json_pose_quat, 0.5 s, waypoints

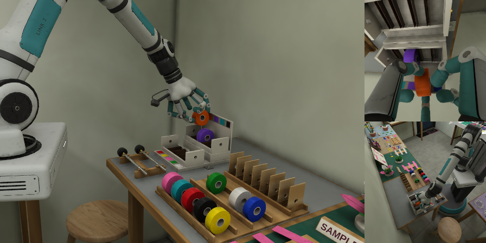R 571 334 122, 49 -1 -87, 57 76 31, 48, tips 0 -17 142, 25 -8 109, 16 22 109, -30 43 148, -26 -9 108. Base. Camera 300 -808 448, 19 94 -28, 98 -18 4
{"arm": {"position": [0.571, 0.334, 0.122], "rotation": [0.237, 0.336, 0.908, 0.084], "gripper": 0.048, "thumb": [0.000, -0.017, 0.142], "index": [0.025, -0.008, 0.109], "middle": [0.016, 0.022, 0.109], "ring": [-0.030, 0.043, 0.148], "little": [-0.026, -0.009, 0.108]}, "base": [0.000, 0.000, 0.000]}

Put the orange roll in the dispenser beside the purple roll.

{"arm": {"position": [0.571, 0.333, 0.100], "rotation": [0.233, 0.336, 0.909, 0.084], "gripper": 0.033, "thumb": [0.000, -0.013, 0.140], "middle": [0.015, 0.021, 0.110], "ring": [-0.026, 0.035, 0.147]}}
